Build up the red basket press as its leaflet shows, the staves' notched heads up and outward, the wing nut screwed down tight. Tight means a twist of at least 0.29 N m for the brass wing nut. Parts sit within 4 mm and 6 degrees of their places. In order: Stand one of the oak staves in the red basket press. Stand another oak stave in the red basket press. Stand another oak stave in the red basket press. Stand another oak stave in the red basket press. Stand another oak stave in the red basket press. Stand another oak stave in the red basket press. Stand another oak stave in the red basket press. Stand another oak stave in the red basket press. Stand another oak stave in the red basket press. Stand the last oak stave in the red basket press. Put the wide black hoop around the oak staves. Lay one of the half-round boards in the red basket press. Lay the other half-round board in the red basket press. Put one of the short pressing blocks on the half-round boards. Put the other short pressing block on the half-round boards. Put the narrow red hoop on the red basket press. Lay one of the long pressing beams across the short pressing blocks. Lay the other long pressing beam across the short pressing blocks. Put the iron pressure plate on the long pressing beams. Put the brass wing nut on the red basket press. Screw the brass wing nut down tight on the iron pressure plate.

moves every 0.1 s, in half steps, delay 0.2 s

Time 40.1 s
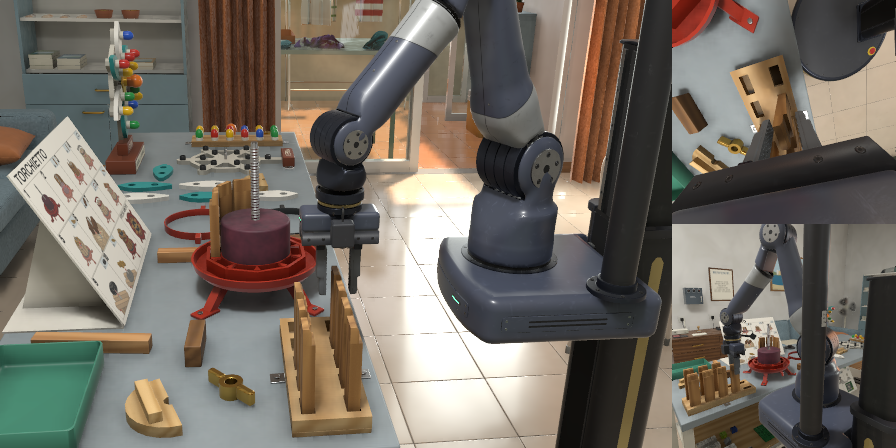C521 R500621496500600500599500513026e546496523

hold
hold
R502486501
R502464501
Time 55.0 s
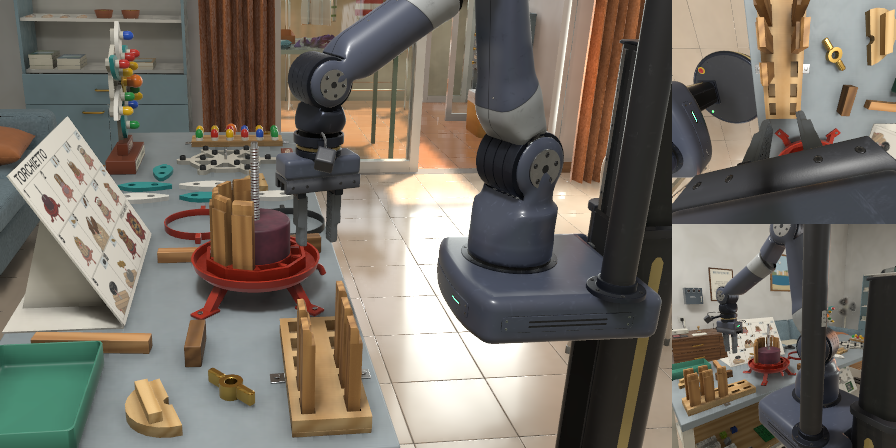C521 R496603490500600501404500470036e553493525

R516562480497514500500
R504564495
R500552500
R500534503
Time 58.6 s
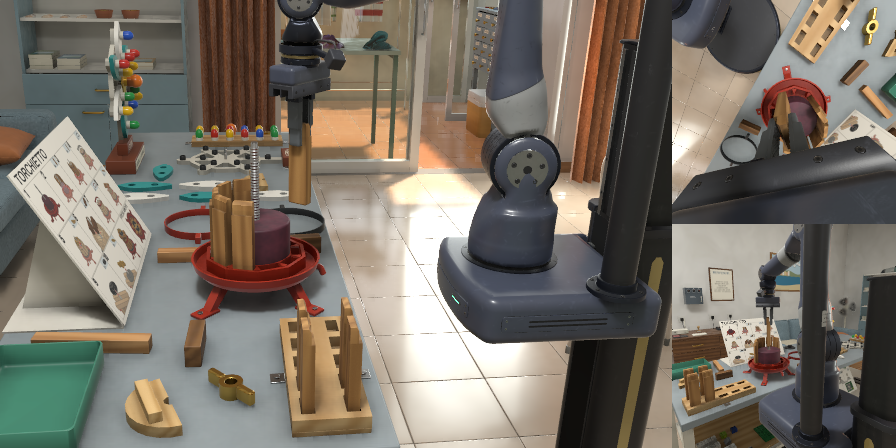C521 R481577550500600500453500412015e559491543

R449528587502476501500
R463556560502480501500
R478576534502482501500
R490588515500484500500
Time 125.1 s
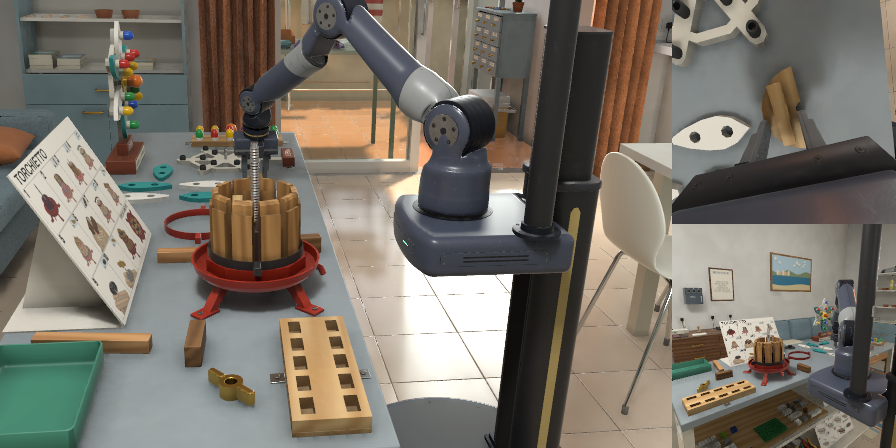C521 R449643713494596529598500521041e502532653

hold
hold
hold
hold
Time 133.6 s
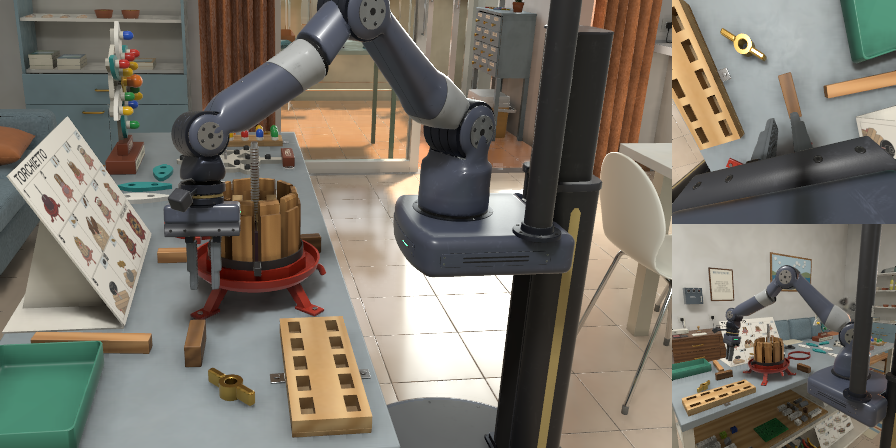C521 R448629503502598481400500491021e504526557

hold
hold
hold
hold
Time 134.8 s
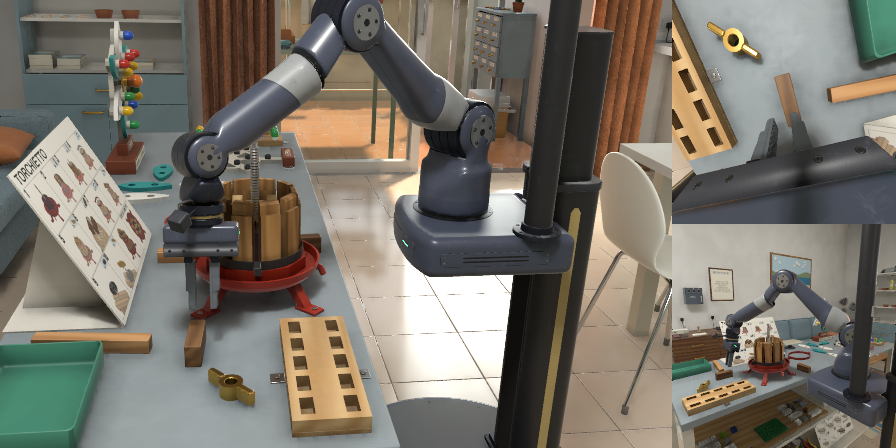C521 R448633503502598480400500491022e503527557

hold
hold
hold
R498504503
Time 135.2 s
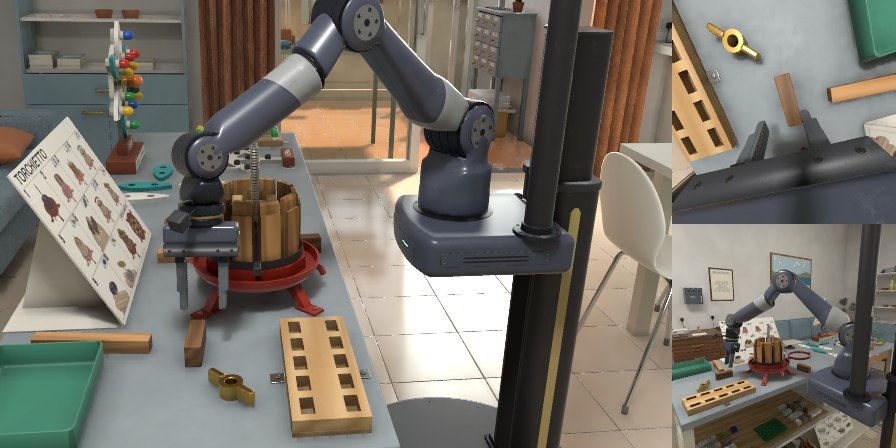C521 R448633503502598480400500492049e503527557

R489520504
R485536503
R488542503
R493538502500502500500
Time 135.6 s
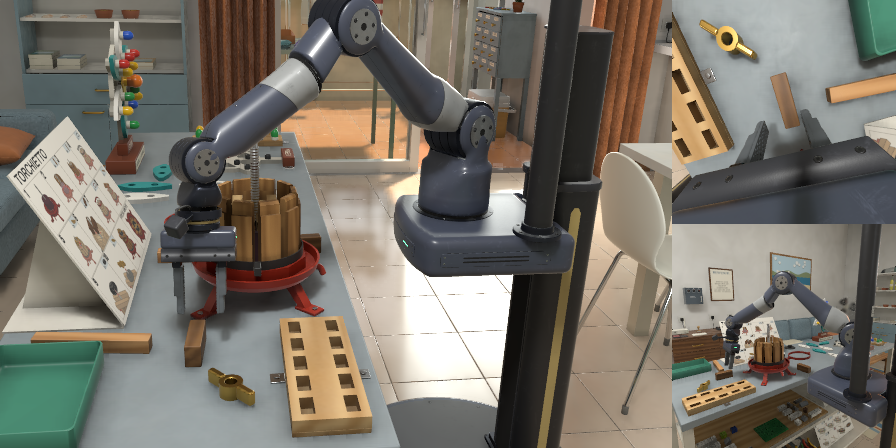C521 R446637503502598481400500492049e501530556

R499532502
R502522501
R502510501
hold
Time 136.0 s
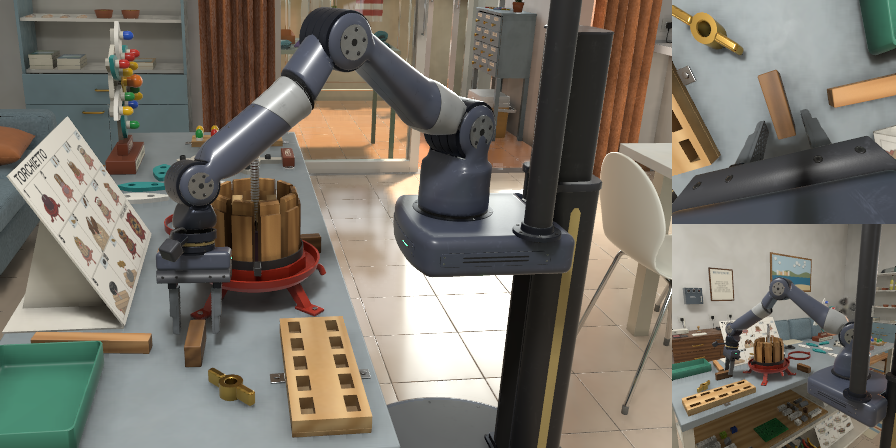C521 R445645503502598481400501493049e498535555

hold
R502498501499500502460
R502498501499500502460
R502498501500500500460
R502498501500500500463
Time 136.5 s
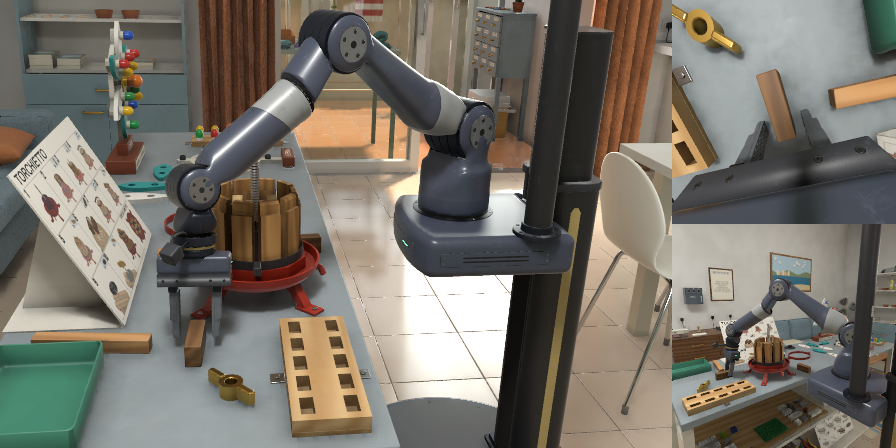C521 R445645503501598480400500493042e498535555

hold
hold
R500490503
R500468503500498500500
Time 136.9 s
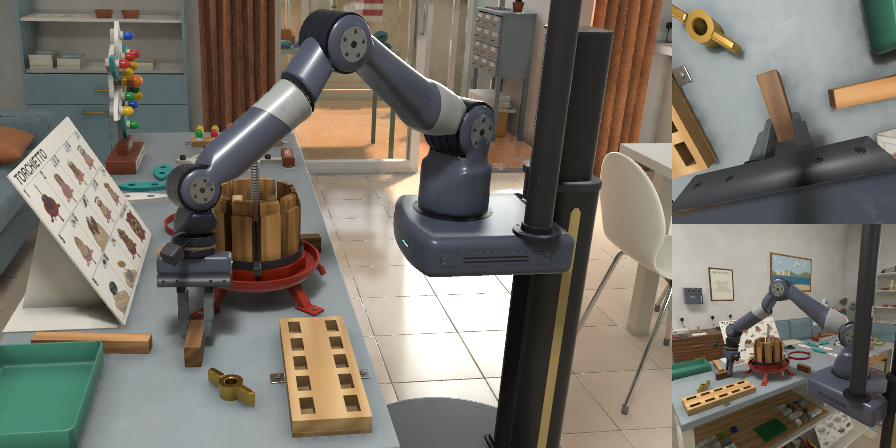C521 R445645503501598480400500493024e498535554

R502446507500494500500
R505428519500482500500
R507414533500466500500
R510404546500448500500
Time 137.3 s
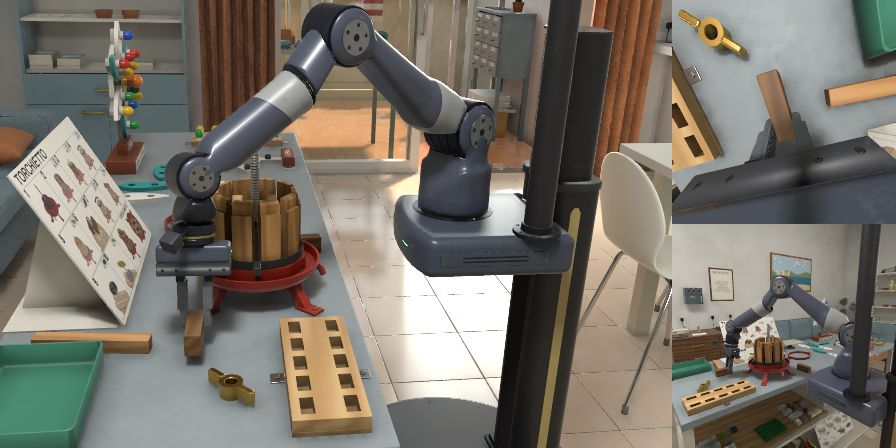C521 R445637504502598481401500489024e501529557

R511402554500434500500
R512408556501428498500
R513414554501426498500
R515416555501422498500
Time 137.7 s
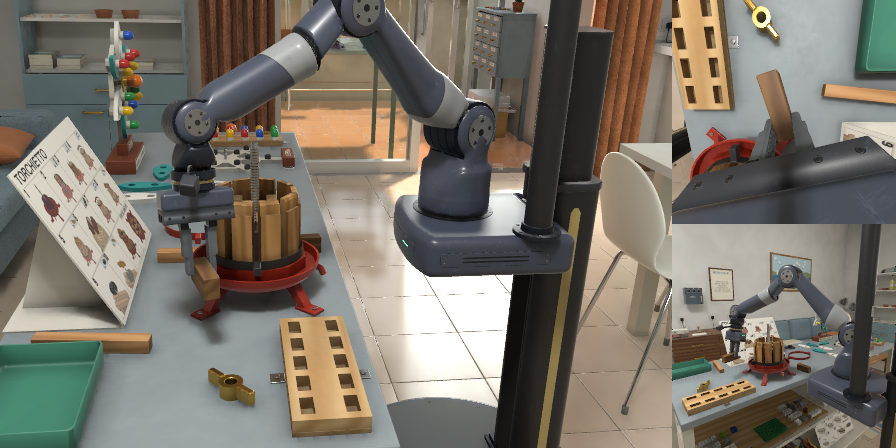C521 R447617514509598483414499449024e505518566

R517422559502424501500
R522426563500424500500
R528430571501424498500
R530444575501434498500
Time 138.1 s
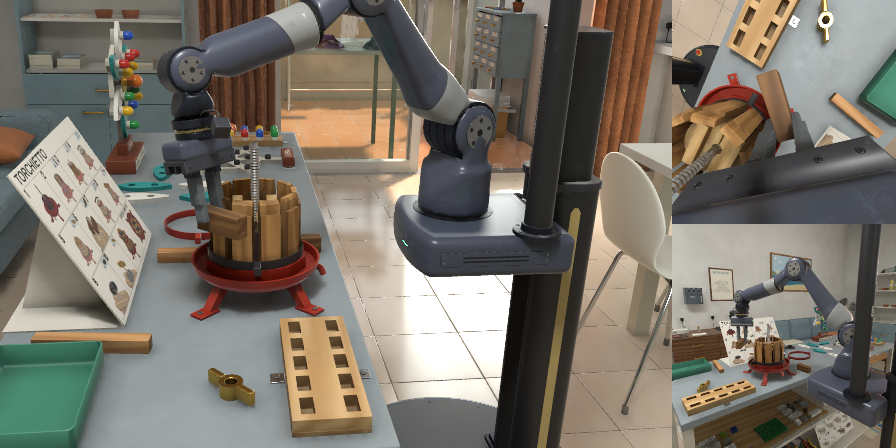C521 R450599526516598491456499410024e510511572

R532460576500444500500
R529484569500458500500
R522508553503472500500
R512524527503484500500
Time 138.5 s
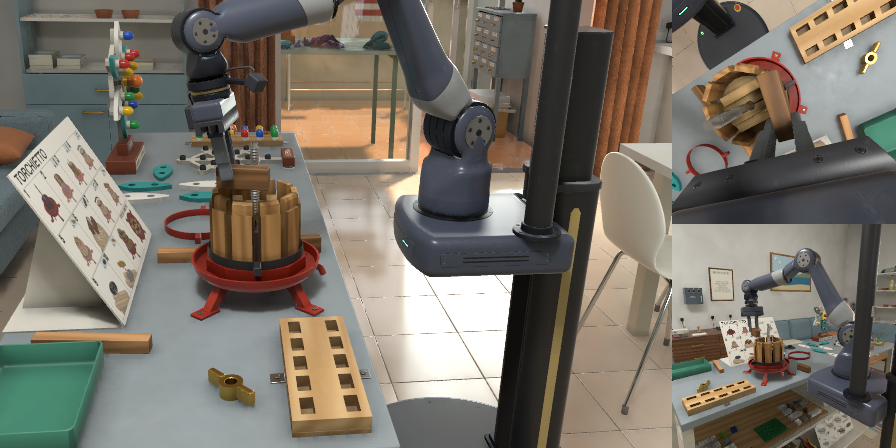C521 R457589541519598499501499400024e518503580

R504526511500492500500
R502516504
hold
hold
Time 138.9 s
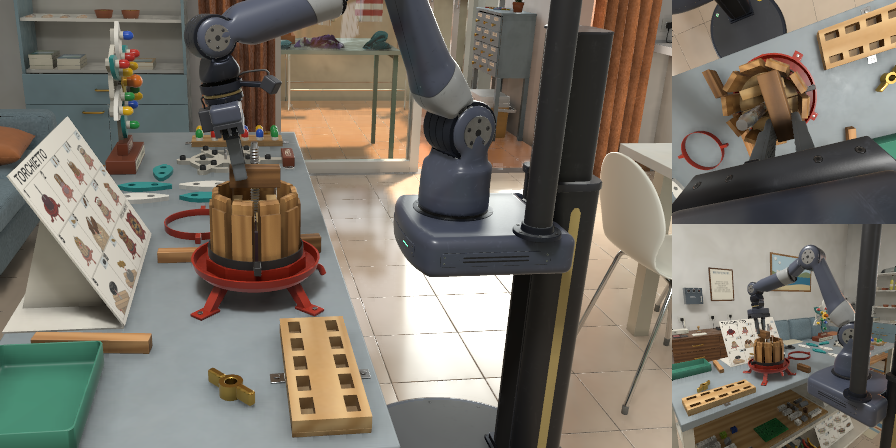C521 R459593546519598502512500401024e518503580

R501502506
R501508508
R502518507
R502526504
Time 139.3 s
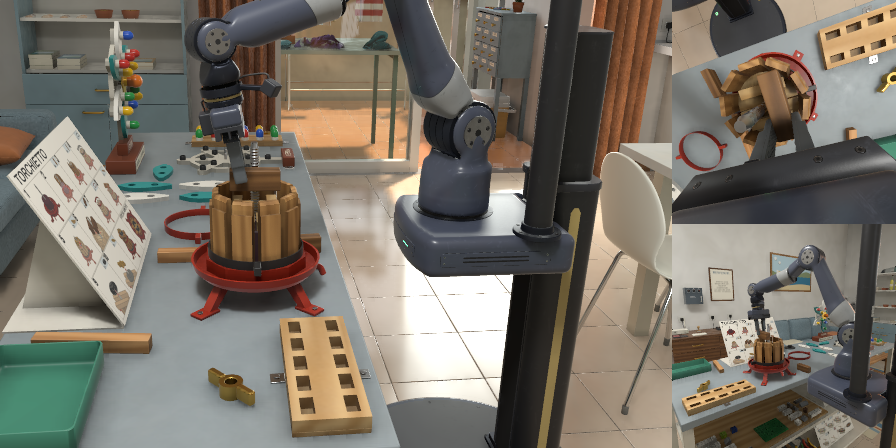C521 R459594547519598502512500401024e518503581

R500526503500498500500
R502522501
R502518501
R502514501
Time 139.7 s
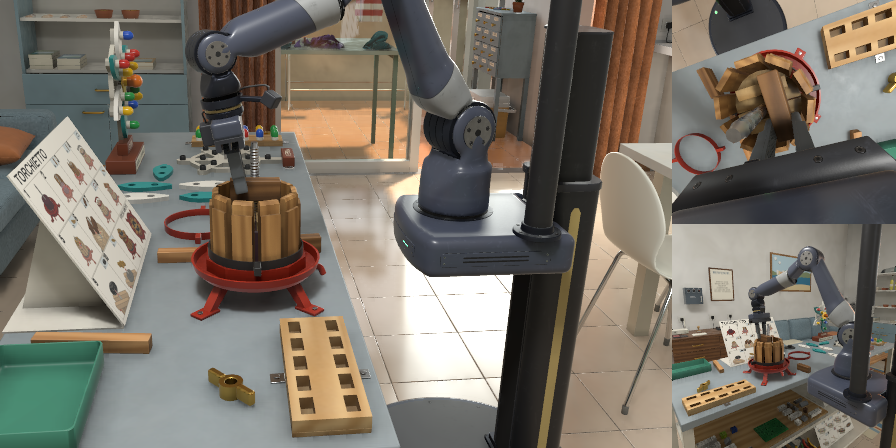C521 R459600547519598502513500401024e516504580

hold
hold
R502502501500500500510
hold
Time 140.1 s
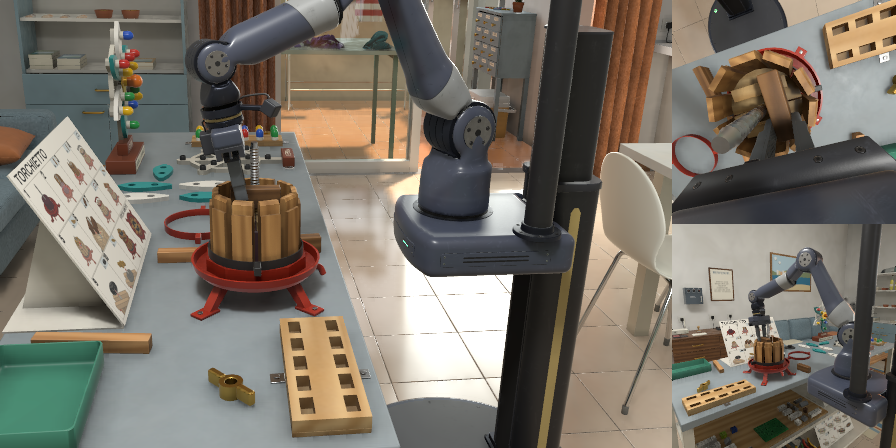C521 R459602547519598502513500401024e515505579

hold
hold
R500494503
R500474503
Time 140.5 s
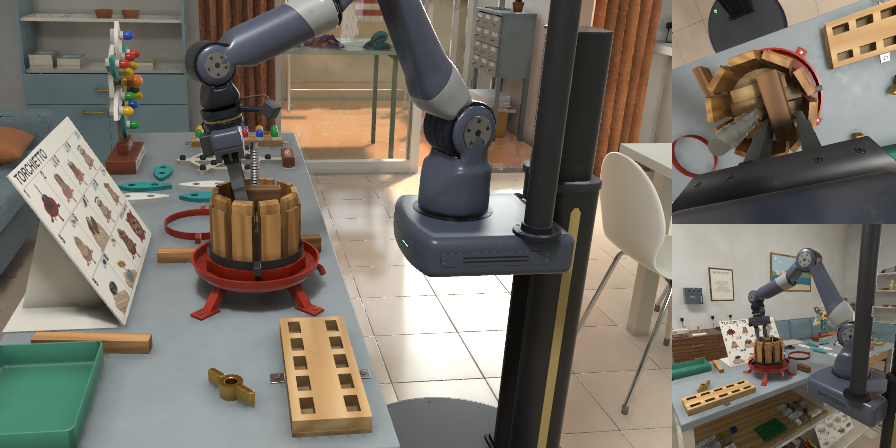C521 R459603547520598502513500401034e515505579

R501452506
R491446521
R478454544
R466480572500498500500
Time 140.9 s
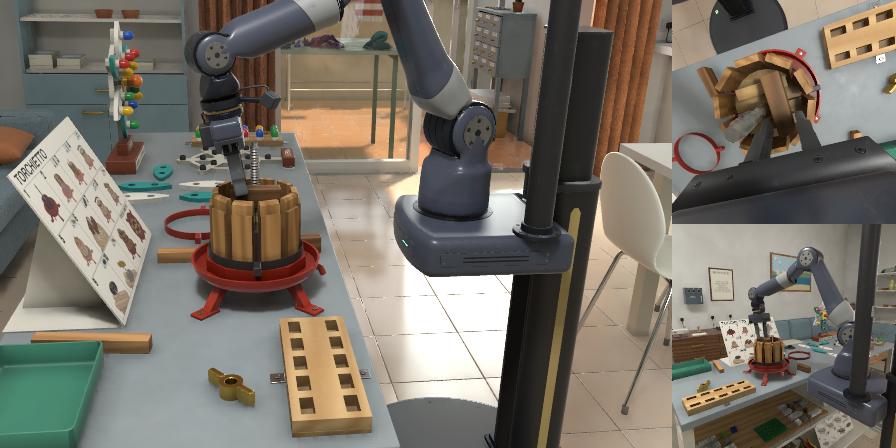C521 R459596548519598502513500401034e517503581

R460502596
R479516611500496500500
R511522616500494500500
R545524607
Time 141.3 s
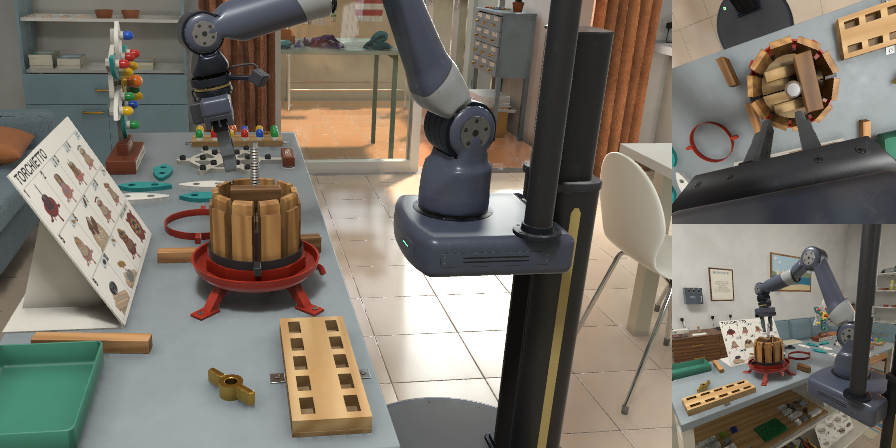C521 R451593565519598502514499401034e515503589

R569528600503496500500
R579540588503494500500
R574556574500494500500
R560580560500496500500
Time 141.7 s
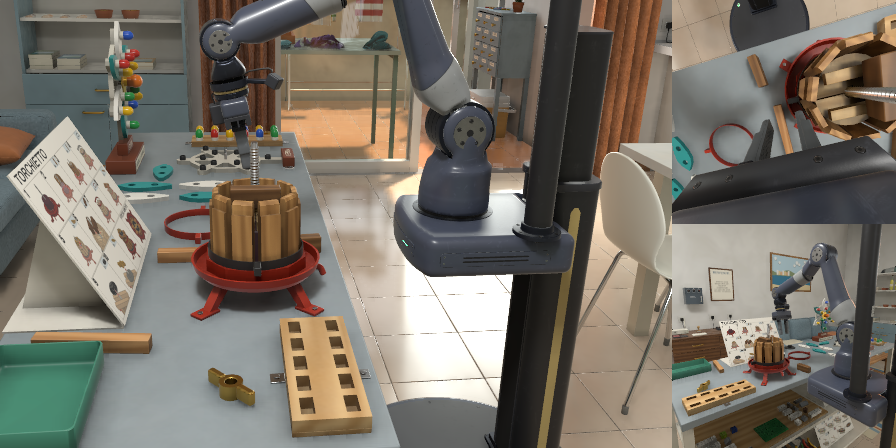C521 R462599588519598503518500402034e524497597

R544598545503496500500
R526602525
R511592511500498500500
R506572505
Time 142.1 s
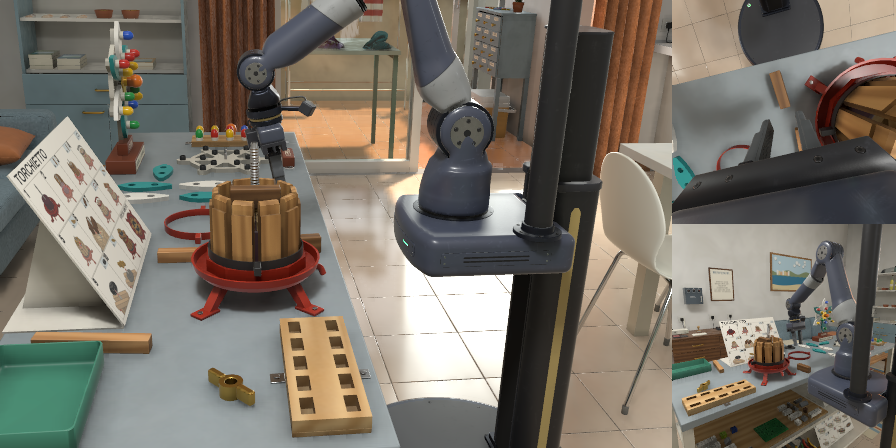C521 R474618599520598504521500402034e519499600

R503548502
R500522500
hold
R502500501
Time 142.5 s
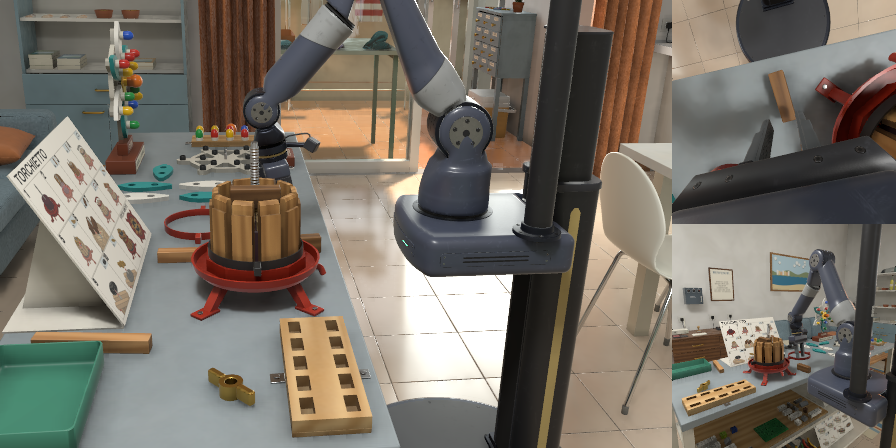C521 R475632600520598504522500402034e511504600

hold
R502502501500500500515
R506516499
R511532499
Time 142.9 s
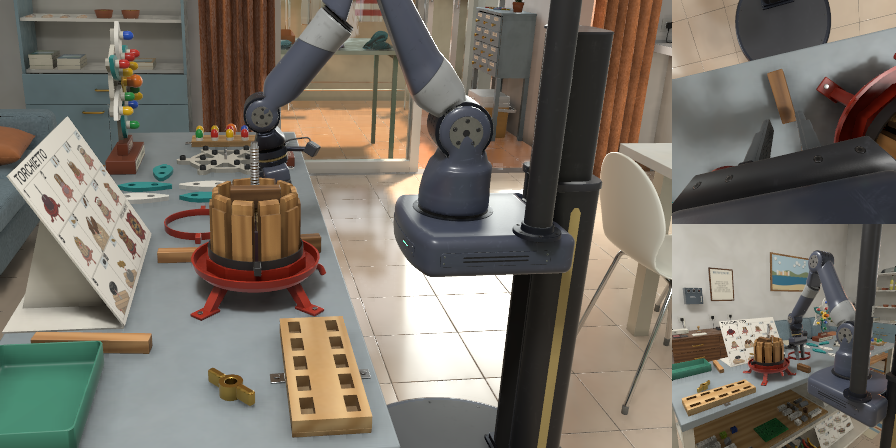C521 R475633600519598504522500402034e511504600

R510540497
R506540499
R504536501
R502528501
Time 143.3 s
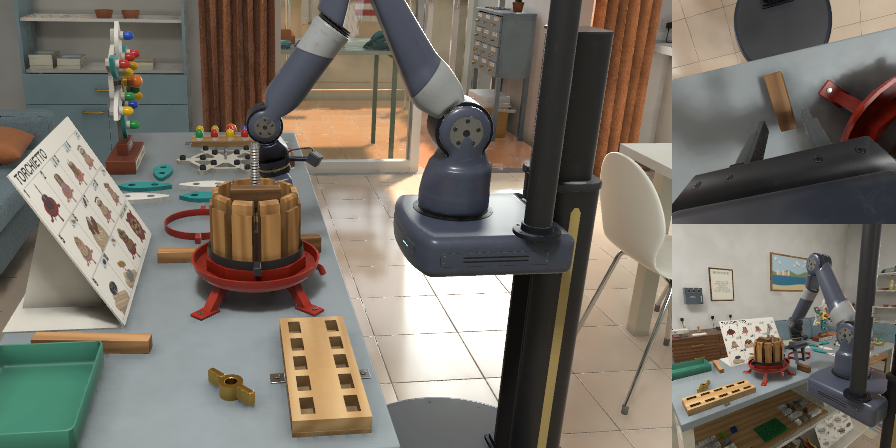C521 R477640600520598504522500402049e505508599

R500514500
hold
hold
hold
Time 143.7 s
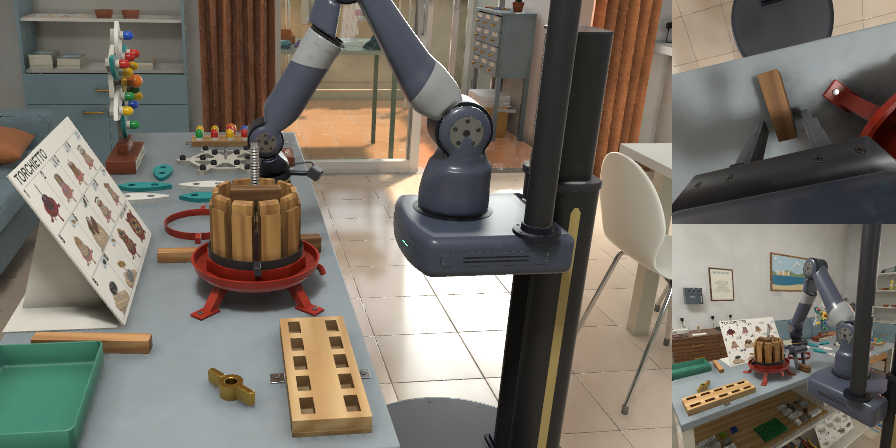C521 R477645600520598504522500402049e502511599

hold
hold
hold
R500500500
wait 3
R502498501500500500460
R502498501500500500460
R502498501500500500460
R502500501500500500461
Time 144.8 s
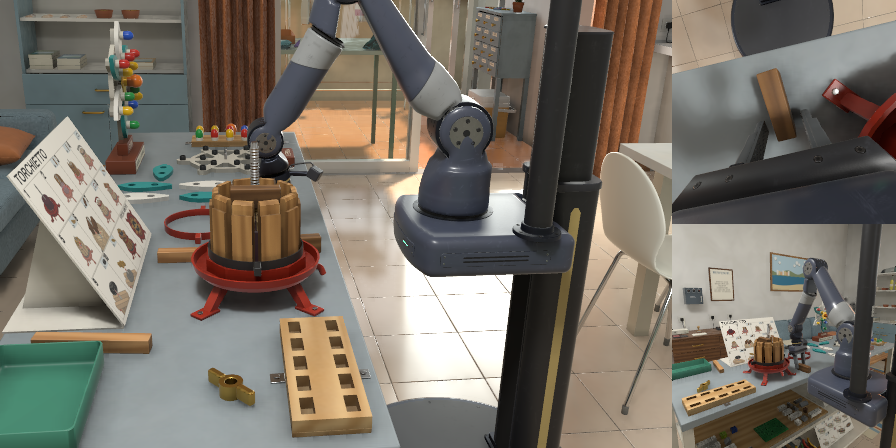C521 R477645600520598504522500402043e502511599

hold
hold
R500488500
R502466501
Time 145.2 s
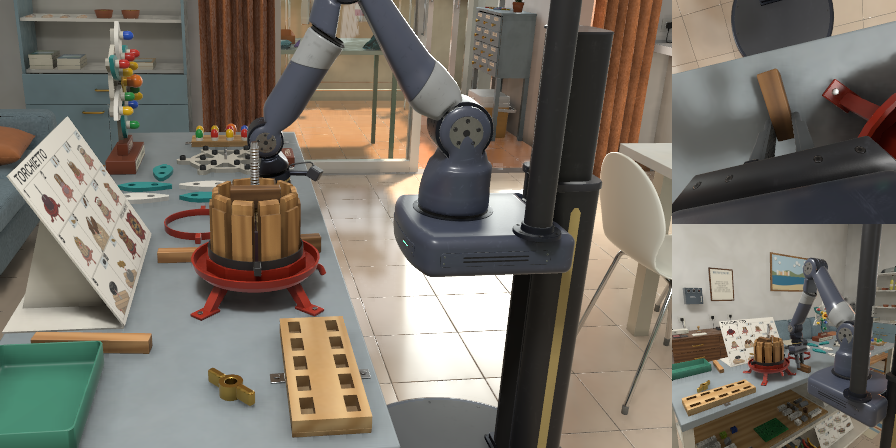C521 R477645600520598504522500402024e502511599

R502440501
R502418501
R498400499500502500500
R495390496500504500500
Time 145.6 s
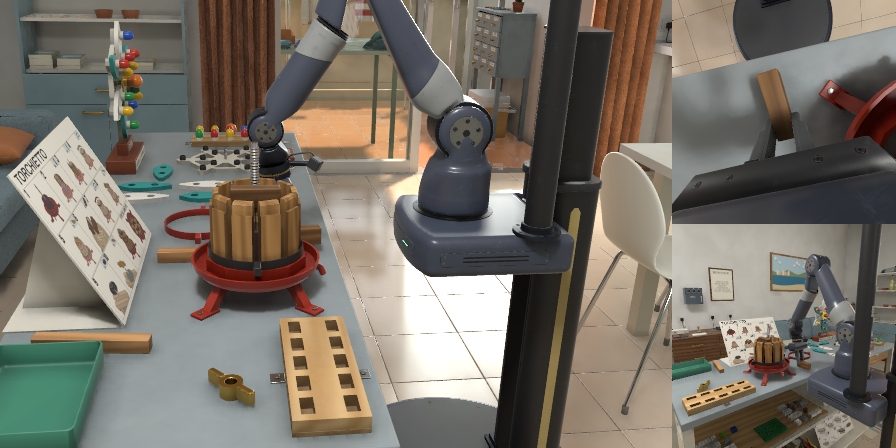C521 R477635600519598504522500402024e512504599

R486390492500504500500
R476396486498504499500
R461412475500504497500
R445436459501504498500
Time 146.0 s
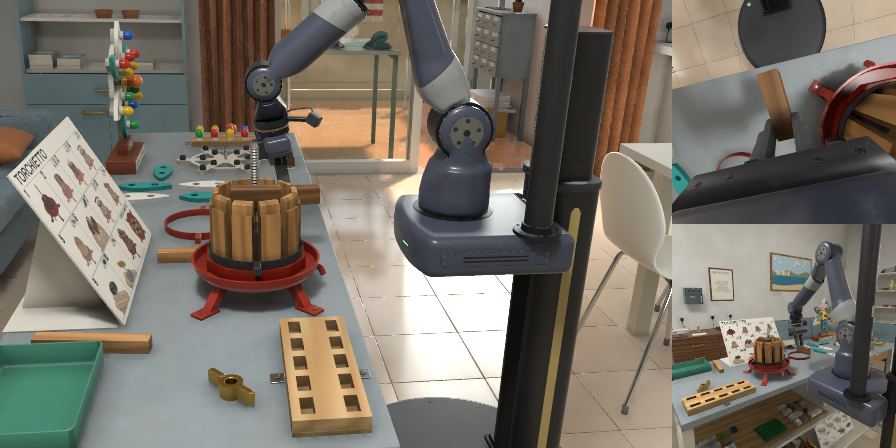C521 R474612598519598504519500402024e527496600

R442452438500504500500
R450454418498504499500
R465454406498504499500
R478456401499504502500
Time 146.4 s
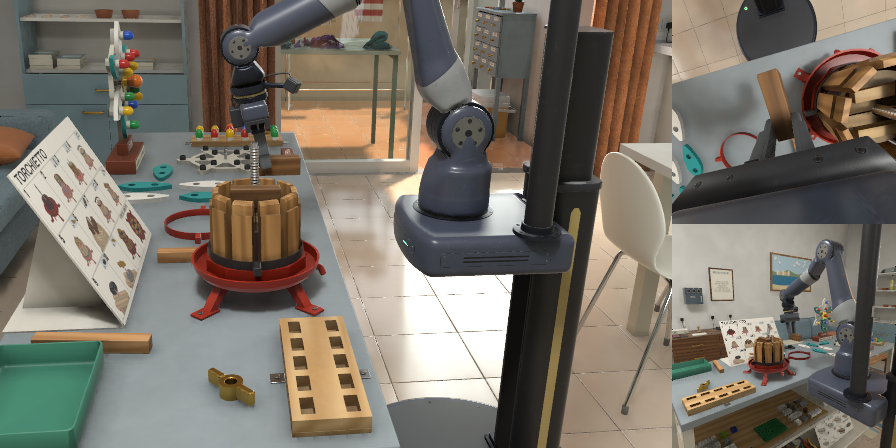C521 R463598587520598503516500401024e523498596

R488468409499504502500
R491486421
R494508447
R498524473
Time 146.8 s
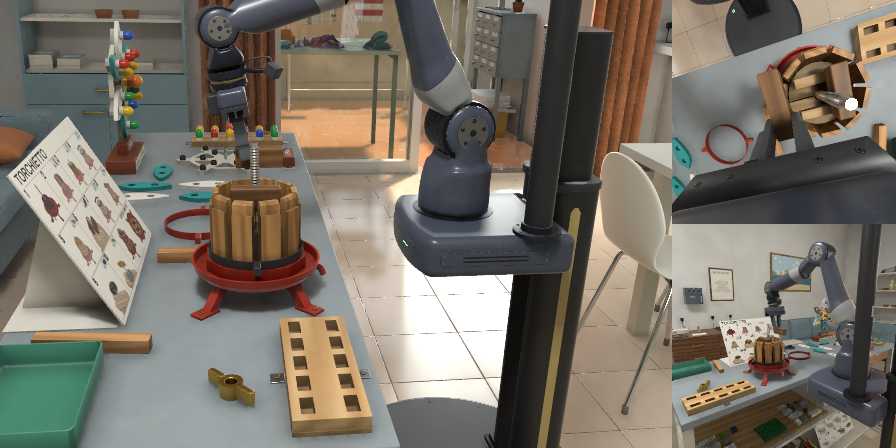C521 R458590567520598503513500401024e520500588

R499524492
hold
hold
hold
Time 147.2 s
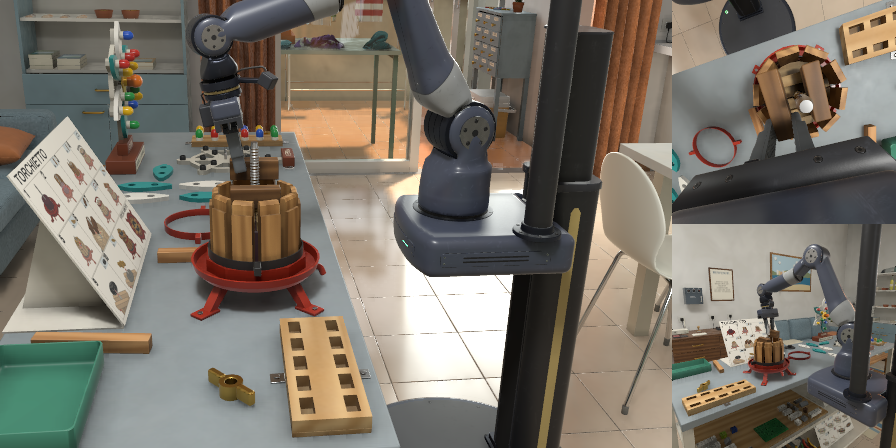C521 R457594561520598502513500401024e518501586

hold
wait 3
R504504498
R504508495500502500500
R502516497
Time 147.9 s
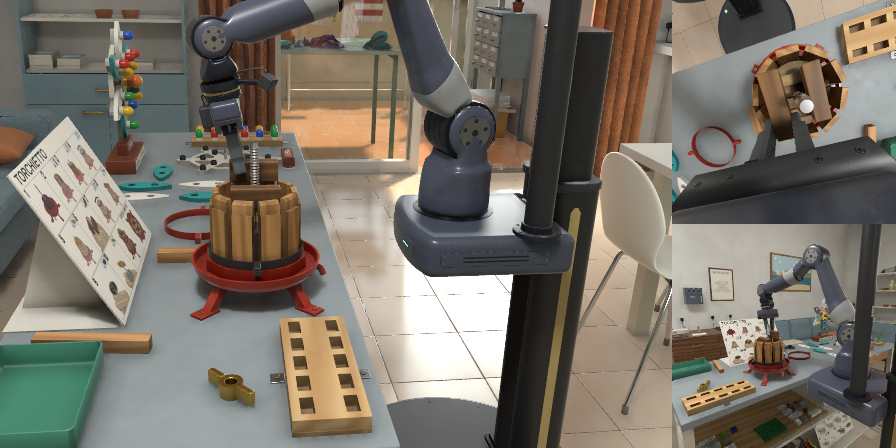C521 R457594561520598502513500401024e518501586

R503524500
R502526501
R502522501
R502518501
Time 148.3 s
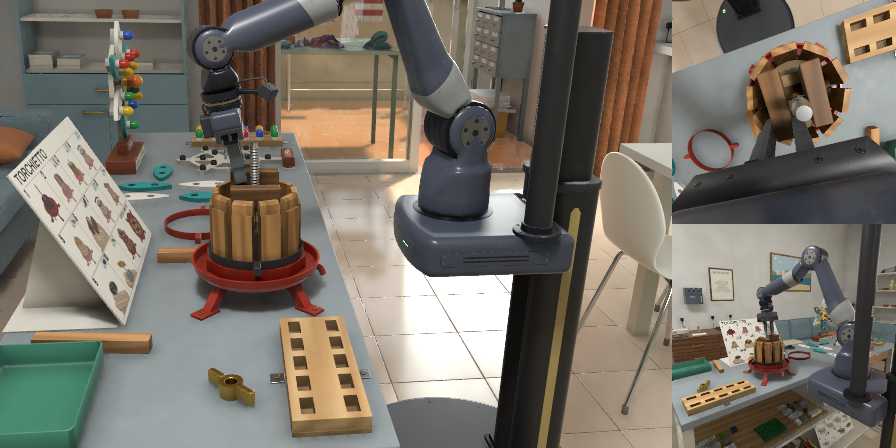C521 R457599560520598502512500401024e516503585

R502514501
hold
hold
R502498501
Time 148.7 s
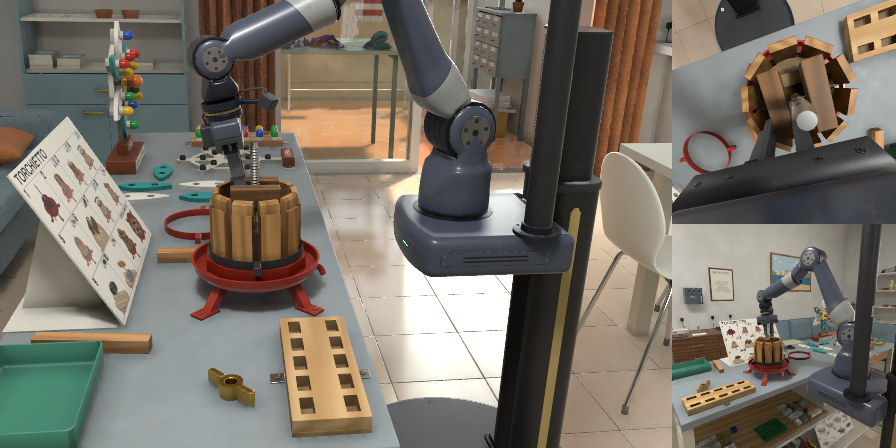C521 R457602560520598502512500401024e515503585

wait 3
R500498503500500500510
hold
R502500501
hold
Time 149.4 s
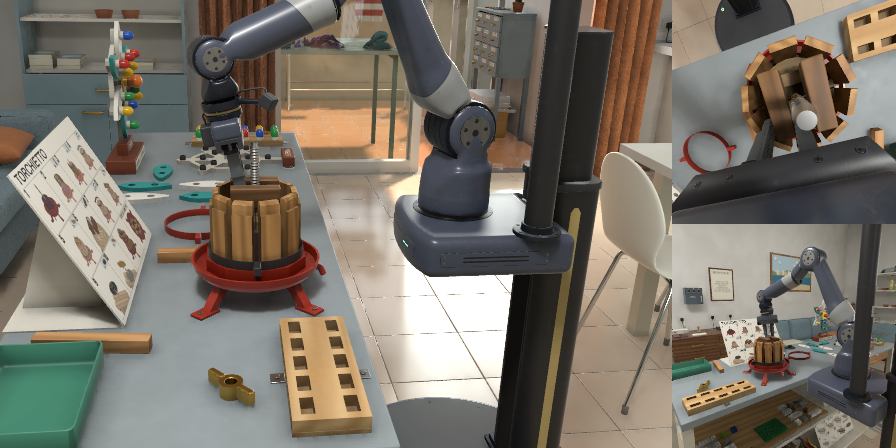C521 R457602560520598502512500401034e515503585

R502490501
R502470504
R499458512500502500500
R492460532498508499500
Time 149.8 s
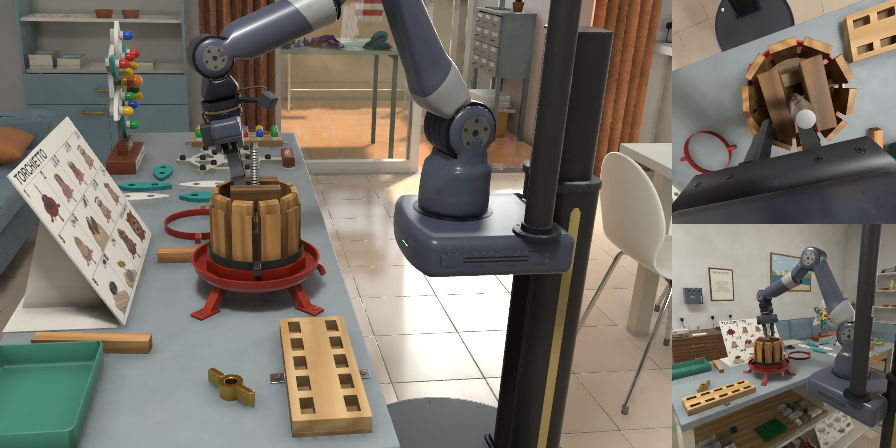C521 R457599560520598502512500401034e516503585

R483474558500516497500
R473496586501526496500
R467516604501534493500
R463526614499542492500
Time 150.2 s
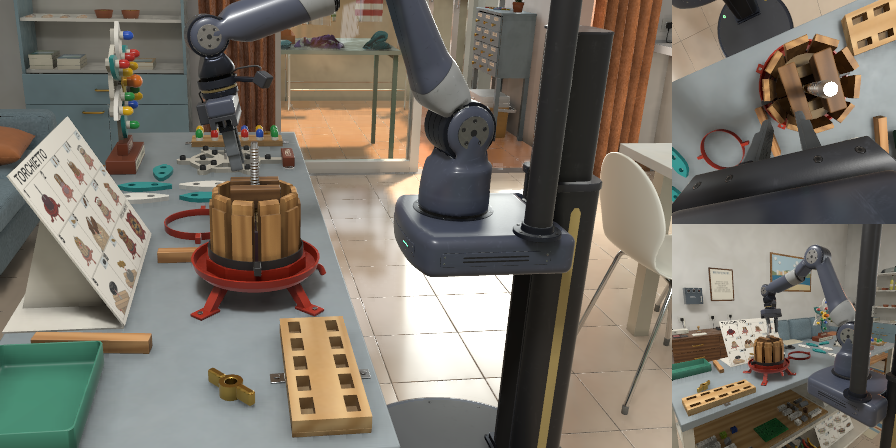C521 R454594572522598500500500400034e516502591

R462532615497550490500
R463534614497554490500
R463534611497558490500
R462534610497560490500
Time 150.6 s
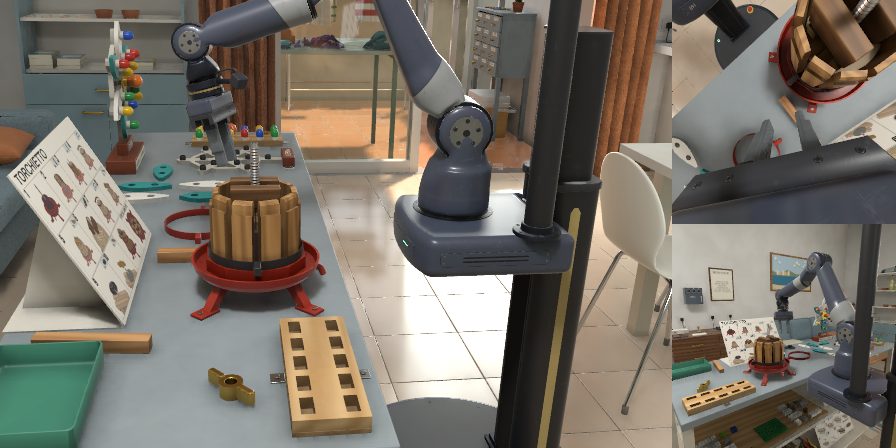C521 R445601597527596489464499407034e506507603

R460534611495560491500
R460534611493562492500
R460534609492560494500
R458534607492556494500
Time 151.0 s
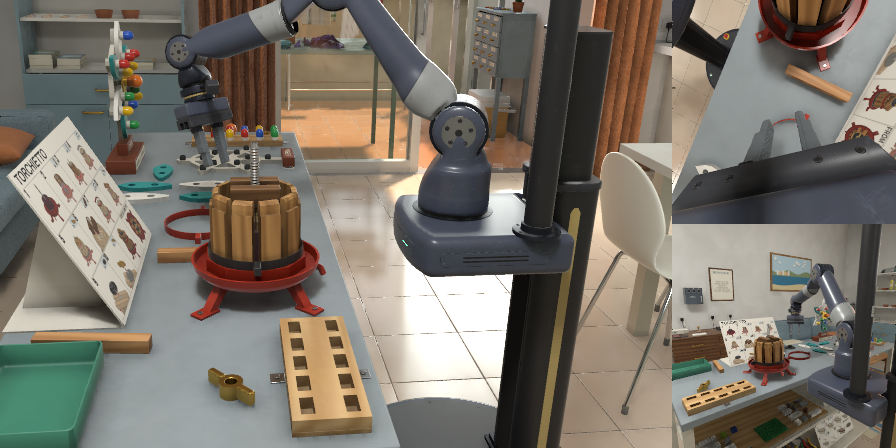C521 R437609621525593472426500433034e496518618

R459540610491554495500
R462550603492548497500
R466560591494542498500
R471570569494532501500
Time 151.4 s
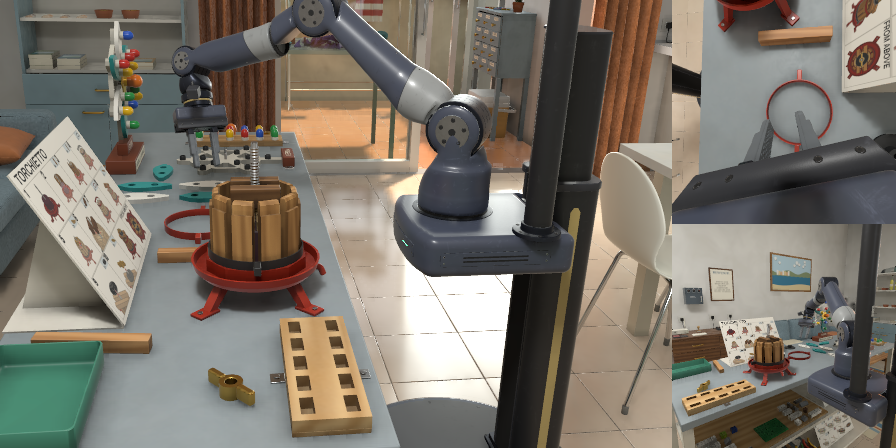C521 R428618646515589457405501469034e490534636

R480570545496522502500
R491558521499514502500
R498540506500508500500
R500518500
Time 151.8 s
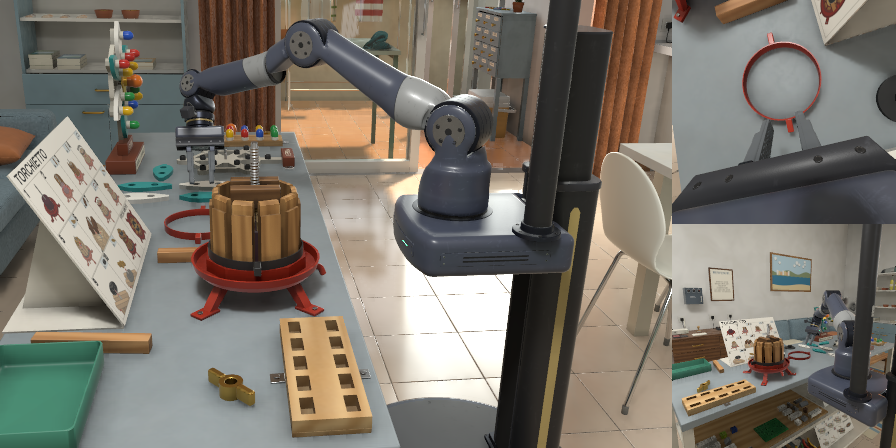C521 R423633657506588452401500488034e487548645

R501504498502500501500
hold
hold
hold
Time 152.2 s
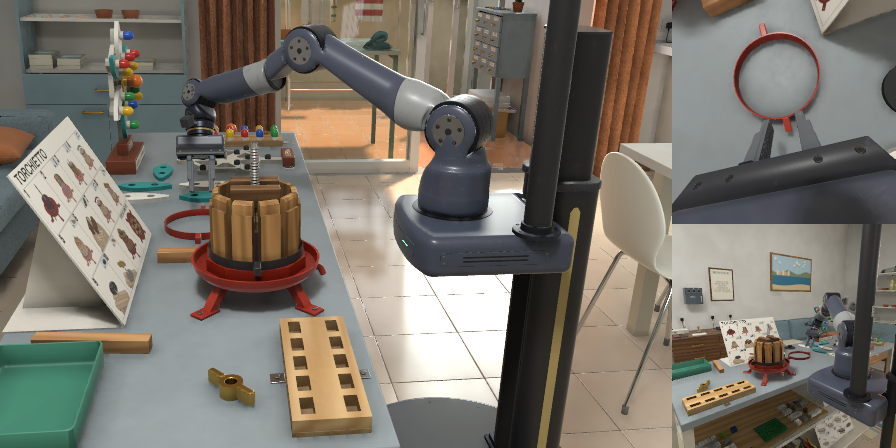C521 R423636657505588452401500489034e486549645

hold
R502496497
hold
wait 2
R503516500500502500512
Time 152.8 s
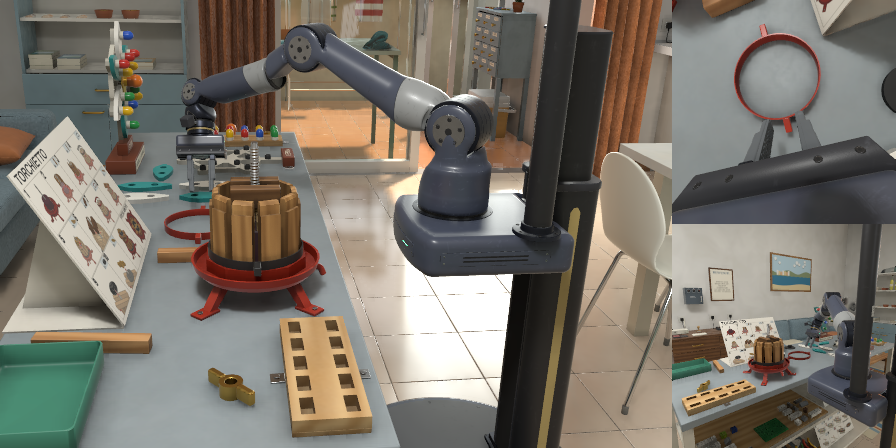C521 R423635657505588452401500489034e487549645

R503534502
R503544502
R503544502
R503536500
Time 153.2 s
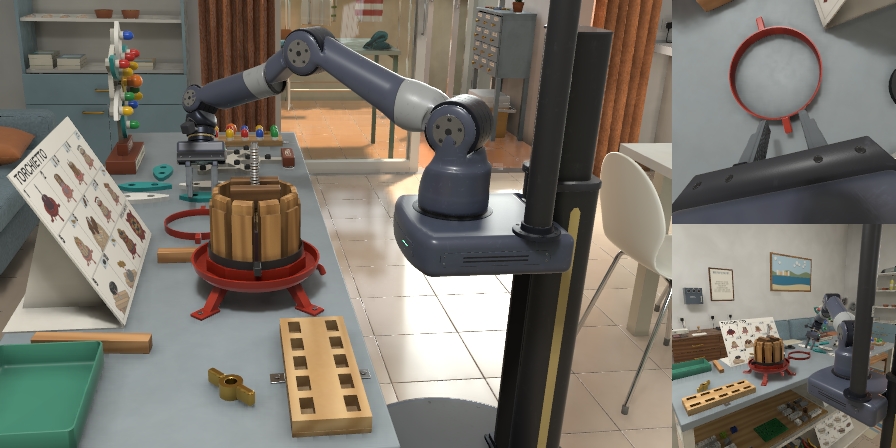C521 R423642657505588452401500490046e486552646

R500526500
R501512498
R503502500
hold
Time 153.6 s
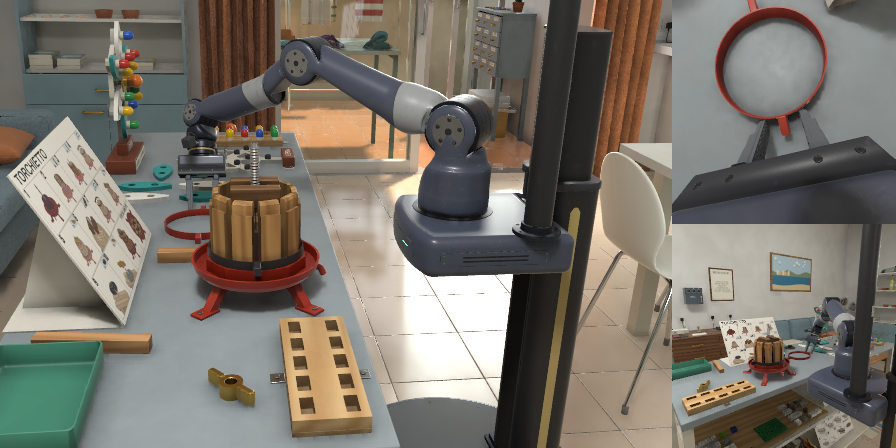C521 R423648657505588452401500490046e485556646

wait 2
R503498500499502502500
R504498501499504502500
hold
R503498500
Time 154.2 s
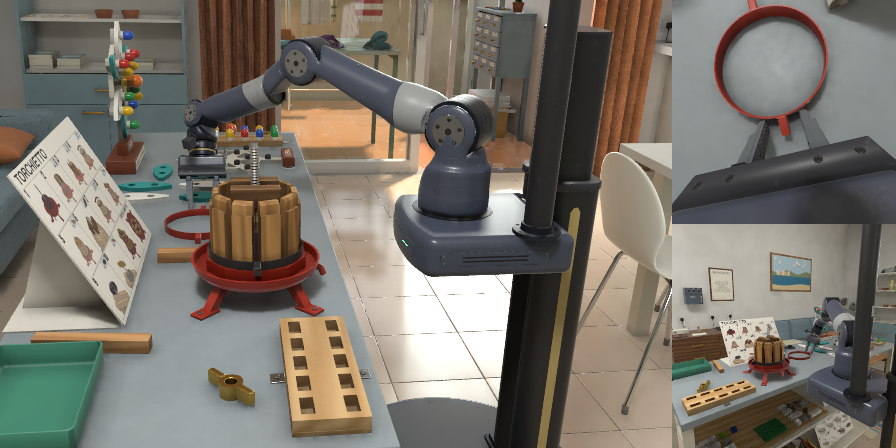C521 R424648657504588452400500491046e485555647

hold
hold
R501498498502500501460
R501498498502500501460
R503498500500500500460
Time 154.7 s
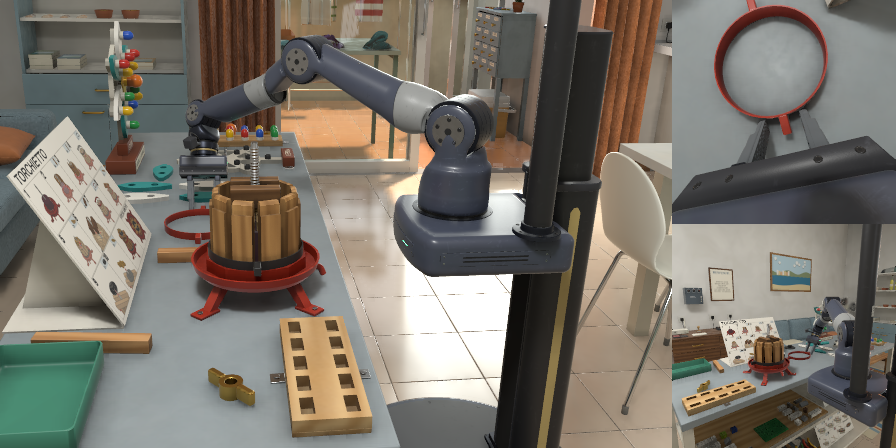C521 R424648657504588452400499491043e485555647

R503498500500500500466
hold
hold
hold
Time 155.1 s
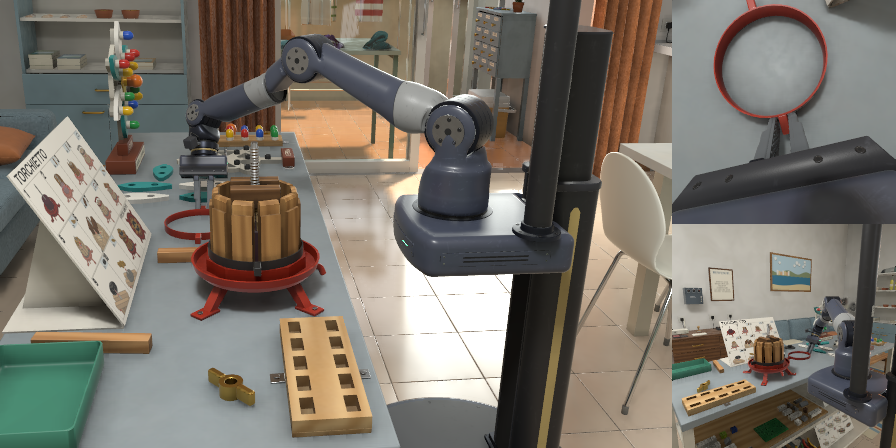C521 R424648657504588452400499491012e485554647

hold
R501488498
R503468500
R505444494
R511426483
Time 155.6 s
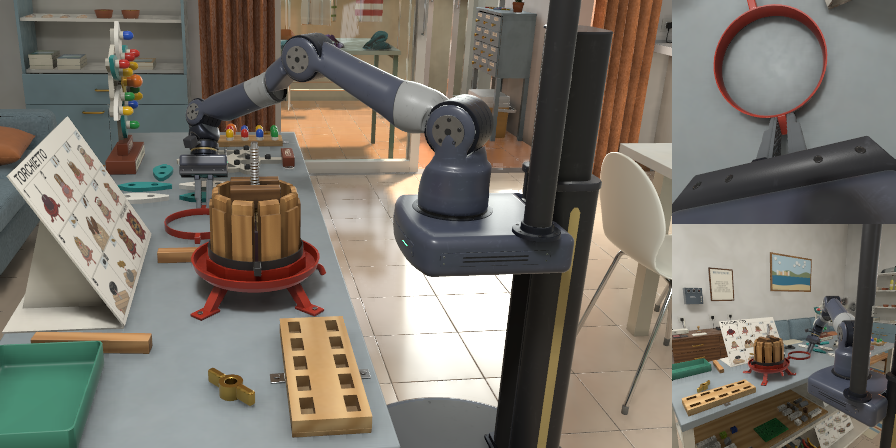C521 R424645657503588453400499491012e486552646

R516414467
R523402452496500499500
R529398441
R532398436498498499500
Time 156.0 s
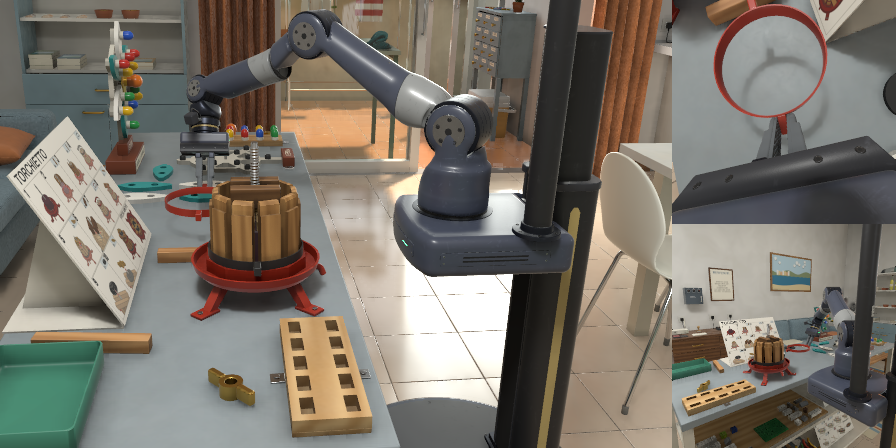C521 R427628651503588453400499492012e491537641

R535398433
R536400432
R533400432
R533402432496498499500
